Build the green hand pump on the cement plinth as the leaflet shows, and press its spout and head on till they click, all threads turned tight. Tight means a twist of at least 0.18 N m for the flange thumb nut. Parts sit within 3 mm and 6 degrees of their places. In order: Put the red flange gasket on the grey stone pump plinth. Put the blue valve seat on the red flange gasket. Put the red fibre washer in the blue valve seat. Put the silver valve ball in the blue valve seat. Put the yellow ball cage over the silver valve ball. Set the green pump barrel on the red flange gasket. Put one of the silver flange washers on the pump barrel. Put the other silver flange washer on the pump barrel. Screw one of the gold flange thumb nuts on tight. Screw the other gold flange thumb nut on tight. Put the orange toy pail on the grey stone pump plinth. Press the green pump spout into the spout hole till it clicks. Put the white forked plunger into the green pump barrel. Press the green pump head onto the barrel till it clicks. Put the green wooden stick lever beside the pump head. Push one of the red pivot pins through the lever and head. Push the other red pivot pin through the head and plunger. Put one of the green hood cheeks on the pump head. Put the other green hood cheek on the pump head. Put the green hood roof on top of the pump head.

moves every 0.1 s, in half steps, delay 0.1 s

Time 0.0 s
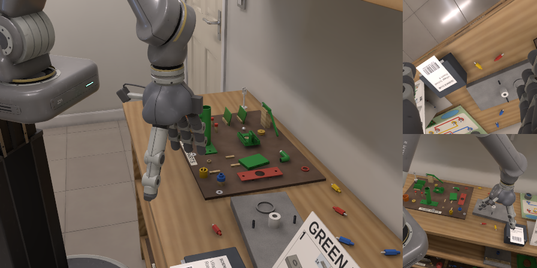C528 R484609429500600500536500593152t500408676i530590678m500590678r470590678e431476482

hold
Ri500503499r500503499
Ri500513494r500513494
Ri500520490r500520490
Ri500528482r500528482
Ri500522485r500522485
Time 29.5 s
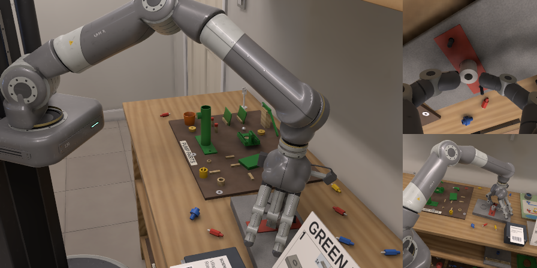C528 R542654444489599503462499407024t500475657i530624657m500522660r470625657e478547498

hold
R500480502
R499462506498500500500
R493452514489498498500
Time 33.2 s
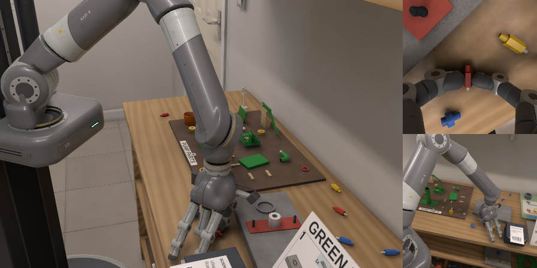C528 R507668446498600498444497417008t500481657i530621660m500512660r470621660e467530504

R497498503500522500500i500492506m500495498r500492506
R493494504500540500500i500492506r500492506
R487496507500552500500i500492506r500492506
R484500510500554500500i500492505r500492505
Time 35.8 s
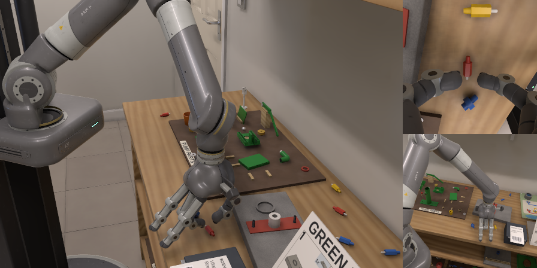C528 R503658448498600499411498455019t500478658i530621660m500520660r470624657e463526514

R500450500
R500464498
R502478500
R500490500
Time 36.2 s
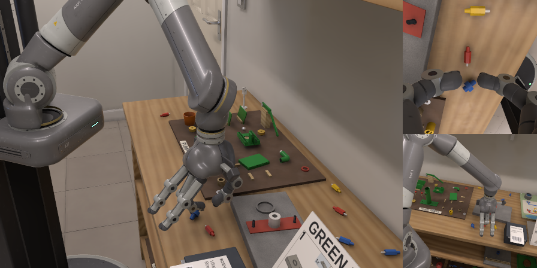C528 R503648448498600499411498455019t500478658i530623659m500520660r470624657e459522515

hold
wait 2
Rt500492508m500508507
Rt500473518m500530518
Rt500448521m500548520
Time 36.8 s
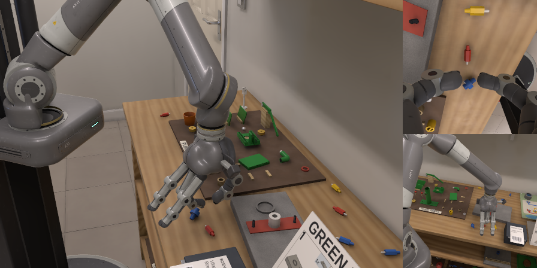C528 R503648448498600499411498455026t500474661i530623659m500524664r470624657e459522515

Rt500441512m500556511
hold
Rt500474497m500526497
Rt500487496
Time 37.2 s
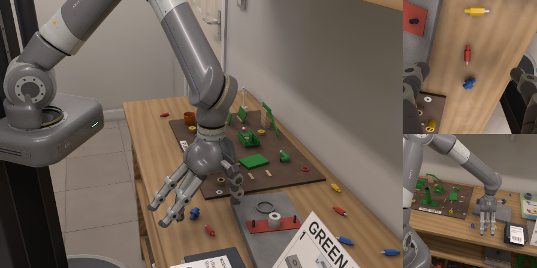C528 R503648448498600499411498455142t500417679i530623659m500582680r470624657e459522515

Rt500493498
Rt500501499i500502498m500496500
R500496500498502500500t500510500m500488500
R500494502497506503500
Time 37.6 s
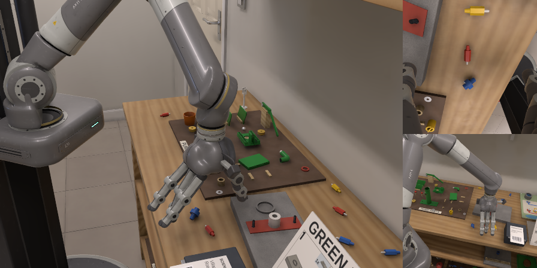C528 R503648448498600499411497455152t500410677i530622659m500587679r470624657e459522515

R501494506495510503500t500510499m500490499
R502494508491514504500t500508499m500490499
R500494508491516504500t500507499m500489499
R498496511491516504500t500506500m500489500
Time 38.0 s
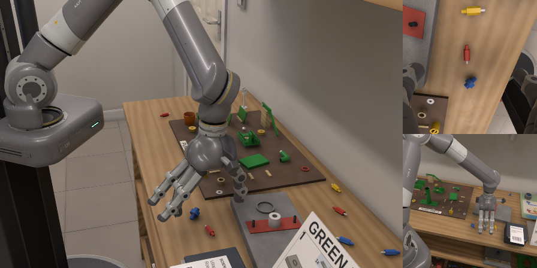C528 R504646449495600494407493463126t500423676i530622660m500572678r470624657e459524521

R498498511491516504500t500507500m500488500
R499498513491518504500t500507500m500487500
R501498516490516502500t500508500m500488500
R499500515488516503500t500508499m500488500
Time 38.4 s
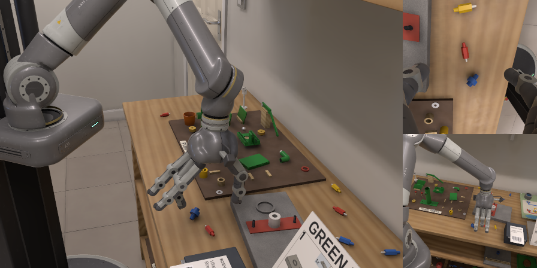C528 R503645451491599488403489477105t500430676i530622660m500558678r470624657e459527530

R499500516489516505500t500509499m500488500
R500500518491516504500t500509500m500488500
R500502518490516502500t500509500m500488500
R498502519490516502500t500510500m500488500
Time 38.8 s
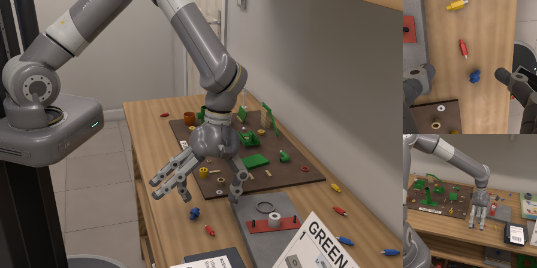C528 R503645455487597482402485490082t500439676i530622660m500544678r470624657e460532538

R498502521488516501500t500510500m500488500
R499504523488516501500t500510500m500488500
R499504523490514502500t500512500m500495500
R500504520490514502500t500512500m500495500
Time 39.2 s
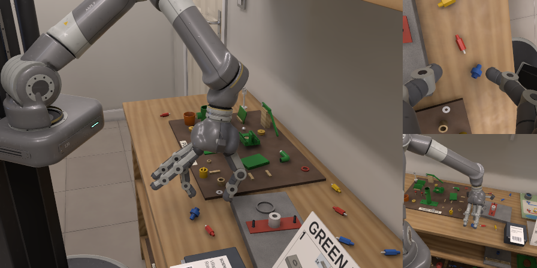C528 R502646460484595475401484504058t500450676i530622660m500531678r470624657e459537548

R500504518488516501500t500512500m500497500
R498504521488516501500t500512500
R498504521488516501500t500512500
R499504516488514501500t500502499m500495499
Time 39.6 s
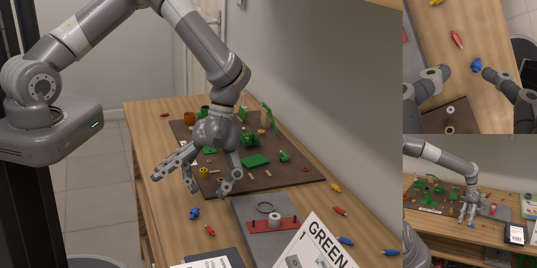C528 R502647464480593469403485517041t500463676i530622660m500527678r470624657e458544556

R498504517490514500500t500507498i500500499m500487496r500496504
R498504517489516498500t500501500i500503497m500499500r500501500
R499506515487516499500t500508499i500502498m500492498r500497503
R499506515487514499500t500501501i500506495m500508502r500501499
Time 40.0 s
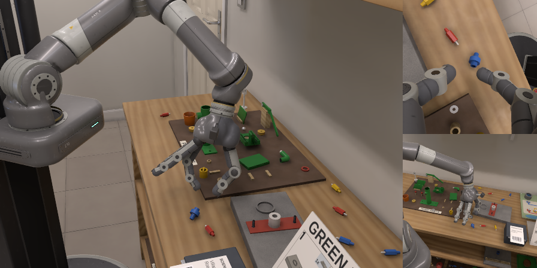C528 R502648468477590464405488530029t500468675i530619662m500521676r470624658e457552563

R499506513487514499500t500502501i500503497r500501499
R497506513487514499500i500505496r500504496
R498506511487514499500i500504496m500503501
R498506509487514499500
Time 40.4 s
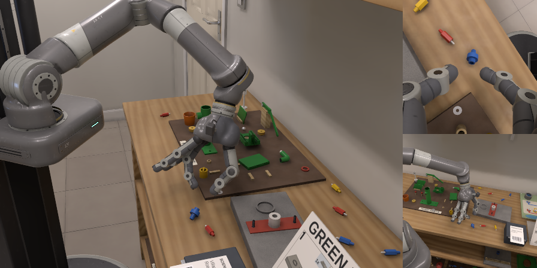C528 R501649470474587458409492541033t500471676i530621661m500526678r470622659e455560569

R497506507487514499500r500504496
R497508505487514499500i500505496
R498508502489510498500i500503497r500503497
R498506502493506497500i500503497
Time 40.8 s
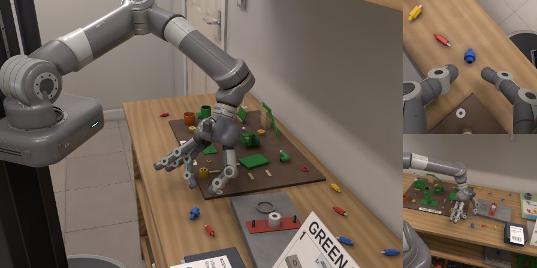C528 R501650472470583452414498551033t500471676i530623658m500527678r470622660e455567573

R498506500i500501499
R498506498
Rr500503497
hold
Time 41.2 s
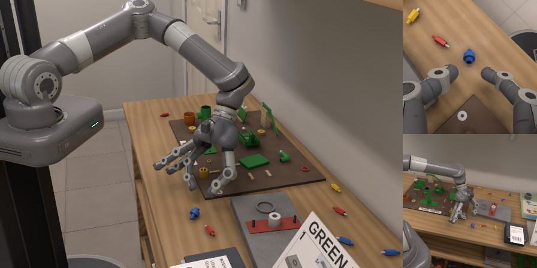C528 R500652472470582451415500552033t500471676i530625657m500527678r470621661e455569574

hold
R494510491500502500500r500503497
R490524484498504500500
R487534478500504500500r500503497
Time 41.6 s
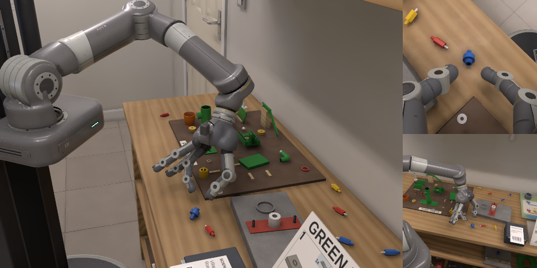C528 R499654470469582451415500553033t500471676i530625657m500527678r470619662e456571573

R487538476500502500500r500503497
R485536477500502500500r500503497
R488530480r500503497
R491522488r500504497
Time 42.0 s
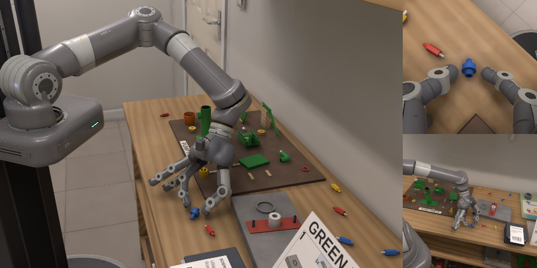C528 R496662465468582452416500555033t500471676i530625657m500527678r470616664e459575571

R494514491t500505500m500496500r500508493
R497508497m500495500
Rt500505500m500495500
Rt500506500m500495500
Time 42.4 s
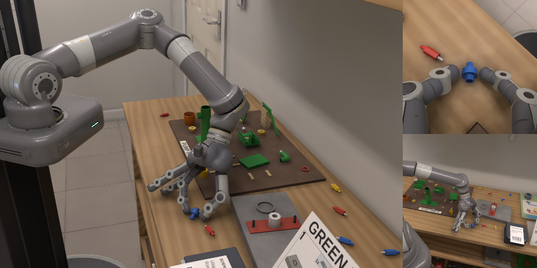C528 R496663464469582451416500555026t500473676i530625657m500523678r470621661e460576571

Rm500495500
Rt500506500m500495500
Rt500503500m500498500
Rt500504498i500498501m500496498r500503497
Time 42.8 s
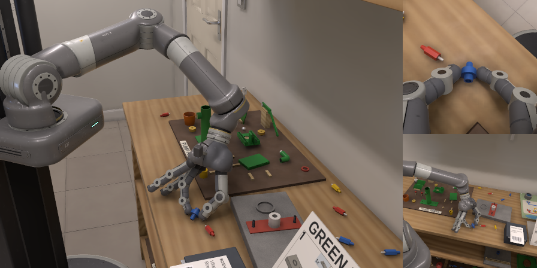C528 R496663464469582451416501554021t500475677i530625657m500520679r470621660e459576571

Rt500507497i500494505m500491496r500500499
Rt500509496i500493506m500488495r500495504
Rt500509497i500492506r500493506
R498496500i500492506r500493506
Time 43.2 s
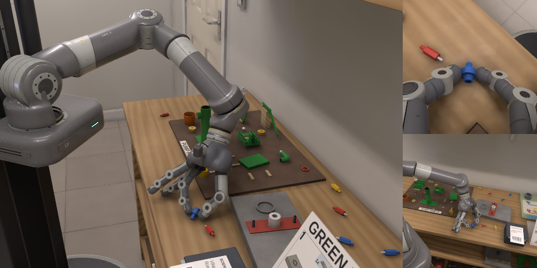C528 R496663464469582452416500555019t500476676i530618662m500518678r470617664e460576571

R498486498i500492506r500492506
R500478498i500492505
R500476500t500507498i500492505m500491497r500496502
R500486500t500504499i500492505m500495498r500499500
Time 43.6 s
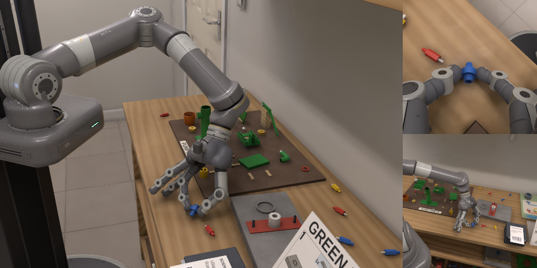C528 R496659464468582452416500555019t500476676i530608669m500518678r470609670e459573571

Ri500493504m500496499r500502498
Ri500497502r500507495
Ri500501500r500509494
R500496500t500503499i500503498r500509494
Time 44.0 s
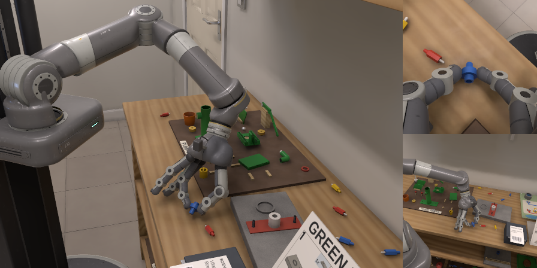C528 R496659464468582452416500555020t500477676i530604672m500520678r470607671e459573571

R509486504508496500500
R520476506517490502500
R532472497529484504500i500502499m500494498r500503498
R545472488542478505500t500504499i500501500m500493497r500501499
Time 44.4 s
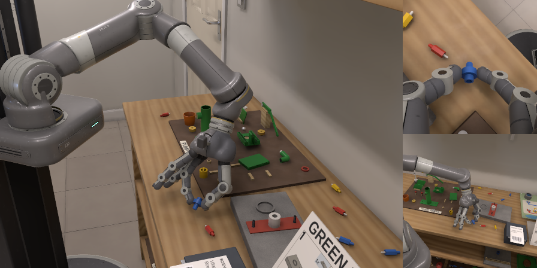C528 R500655465470587460413492548020t500476676i530606670m500520678r470613667e462563565

R558472475546474502500t500505499i500498501m500492497r500499500
R568472465547472500500i500494503m500491497r500498501
R573476461545472498500t500507498i500493504m500490496r500498501e543452368
R575480457544472495500t500508498i500493504m500488496e539474369
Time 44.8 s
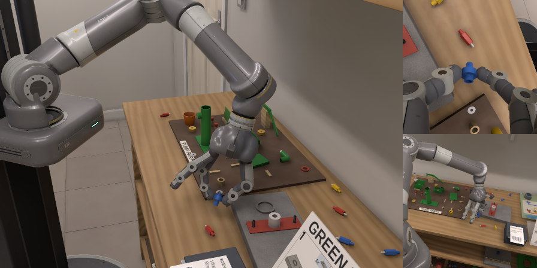C528 R514649459473595486405477523019t500477676i530602672m500519678r470607671e472548538

R572484456543472493500i500494503r500502499
R570486456541474491500i500495502
R564490457543474489500
R559492463544470484500
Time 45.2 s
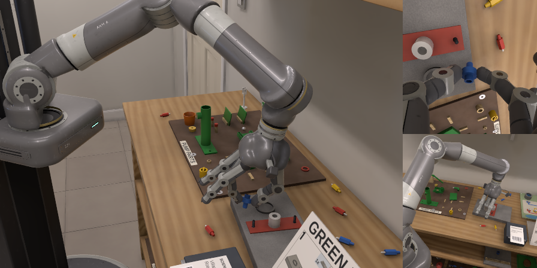C528 R530646450478597512402479495019t500477676i530595676m500519678r470607671e479548508

R552496466543470482500
R545500472543472482500
R536506476535478484500
R525512482526486486500
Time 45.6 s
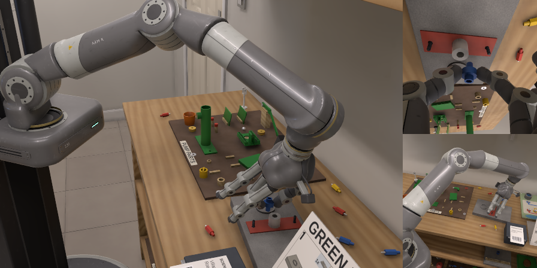C528 R540645444484592536405495471019t500477676i530595676m500519678r470608671e480555482

R513512495516492490500
R504508501t500506498i500499501m500490496
Rt500503499i500501500m500493498
Ri500506498m500495498r500504497
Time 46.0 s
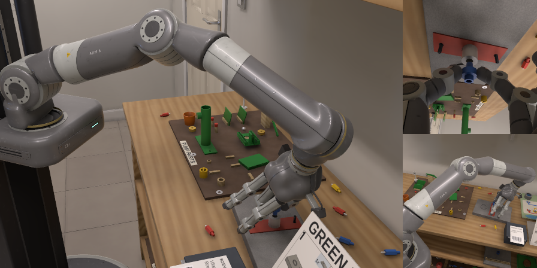C528 R542646443486589543406501467019t500477676i530595676m500519678r470608671e480559477

R500500500i500508496r500505496
R500504500t500503499i500508496r500506496
R500508500502502502500i500506496m500494498
R500510502
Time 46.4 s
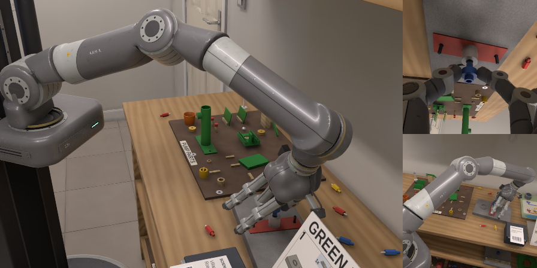C528 R542647443486589543405501468020t500477676i530604672m500520678r470610669e480559476

R500510500
R500508500
Ri500502499r500502498
hold
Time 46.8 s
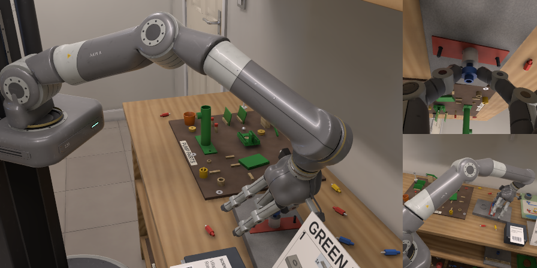C528 R542649443486589544405501468020t500477676i530606670m500520678r470612667e480561476

hold
hold
R500502500500498498500
R500510500
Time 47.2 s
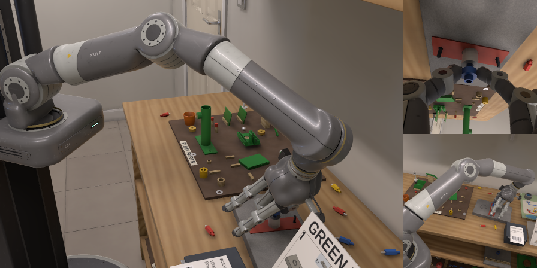C528 R542649443486589543405501467020t500476676i530607670m500520678r470609670e480560476

R500516500502500500500
R500512500
hold
hold
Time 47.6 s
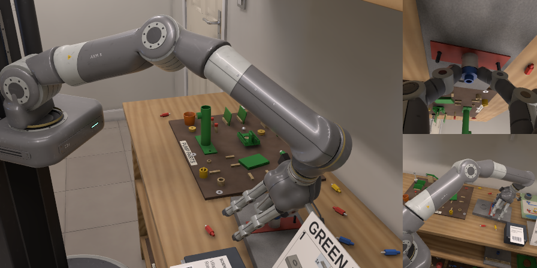C528 R542651443486589544405502467020t500477676i530607670m500519678r470609670e481562476

R500500500
Rt500502499m500496499r500505497
Rt500501500m500498500r500502499
Rt500499500m500501500r500499500
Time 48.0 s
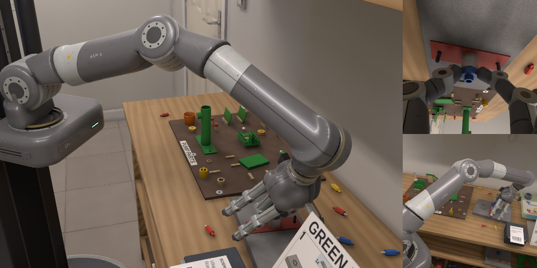C528 R542651443486589544405502467020t500476676i530607670m500520678r470611668e481562476

Rt500498500m500502500r500498502
Rt500496500m500503500
Rt500495500m500504500
Rt500497500i500503498m500504500r500504497
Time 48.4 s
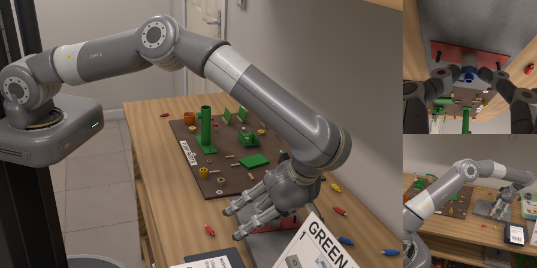C528 R542651443486589544405502467026t500473676i530607670m500523678r470608670e481562476

Ri500510493r500510493
Ri500513491m500502500r500512491
Ri500512491r500511491
R500496498i500508493r500507494
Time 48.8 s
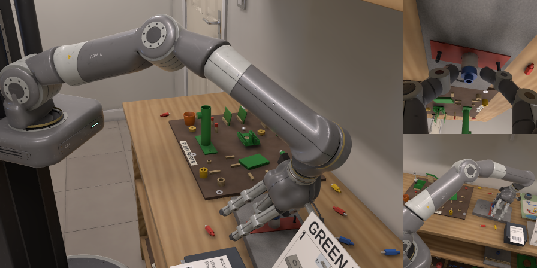C528 R542651443486589544405502467031t500472676i530619662m500526678r470619662e481562476

R502480491i500505496
R506464482r500505496
R506460480i500502499r500505496
R503466487
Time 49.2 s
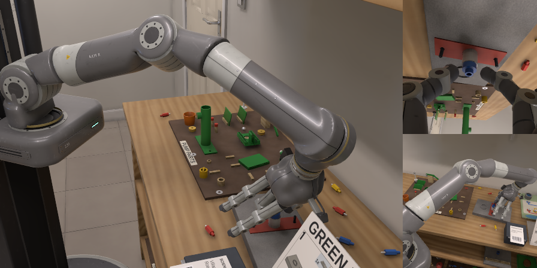C528 R543645440487589544405502467031t500472676i530625657m500526678r470623659e480561473

R499478496
R497490503
R497500505498498500500r500502498
hold
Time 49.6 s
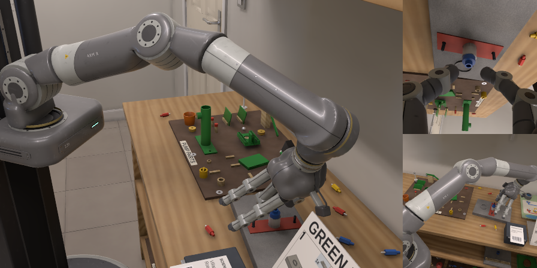C528 R543642440486589543406502467031t500472676i530624657m500526678r470623659e479560473

R500500500500500500500
hold
hold
Rr500503497
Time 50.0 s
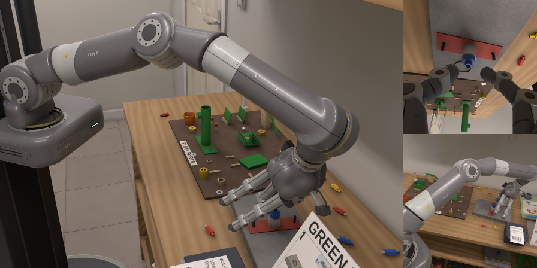C528 R543642440486589543406502467031t500472676i530624657m500526678r470623659e479560473

Rt500497501m500504501
Rt500481505m500519504
Rt500458506m500542505
Rt500443500m500555500
Rm500547496
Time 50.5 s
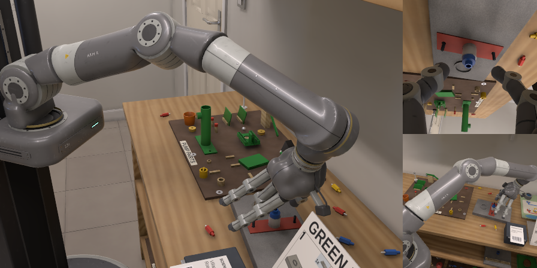C528 R543642440486589543406502467100t500439683i530624657m500563684r470622659e479560473

Rm500528494
Rt500484494
hold
Rt500494498
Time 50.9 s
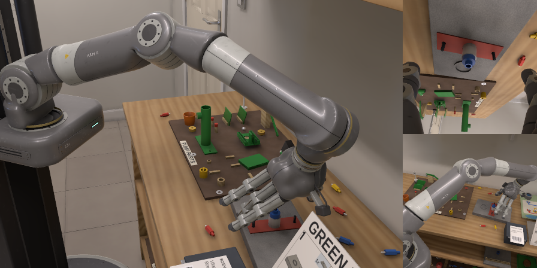C528 R543642440486589543406502467152t500410677i530624657m500590678r470622659e479560473

R500496502t500505499m500492500r500502498
R501490504498498498500t500511500m500488500
R502486508497496497500t500511500m500488500
R505486513495494495500t500510499m500489499
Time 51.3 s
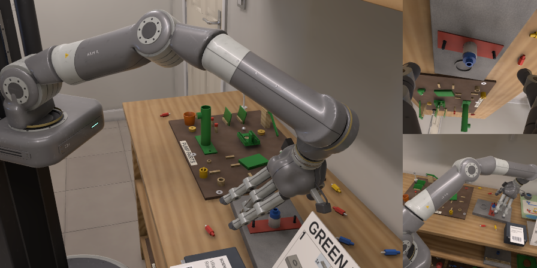C528 R543640441487590542406502466138t500418676i530624657m500579678r470622660e479558475

R508490517494494493500t500508499m500489499
R509494523492494493500t500507500m500489500
R512496526493492495500t500506500m500488500
R513498530493492495500t500507500m500487500
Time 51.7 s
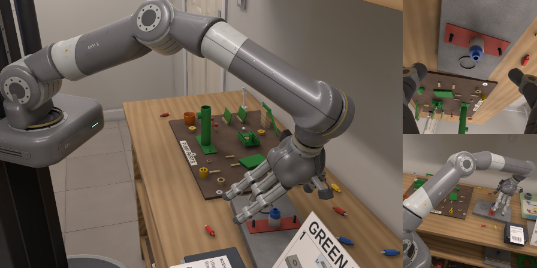C528 R545639445489592537408505461117t500426676i530624657m500566678r470621660e479553481

R515500533492492493500t500508500m500488500
R516502537492494493500t500508499m500488500
R517506539493494495500t500508499m500487498
R520508543495492495500t500509500m500488494
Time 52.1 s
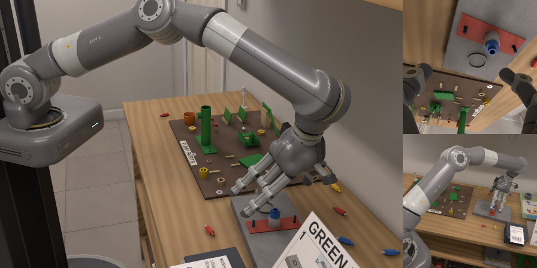C528 R549640453491594532411507455093t500435676i530624657m500551678r470621660e478549489

R520508547495492495500t500509500m500488489
R521510549493492495500t500510500m500487484
R521510549493492495500t500510500m500488488
R521510551493494495500t500510499m500489493
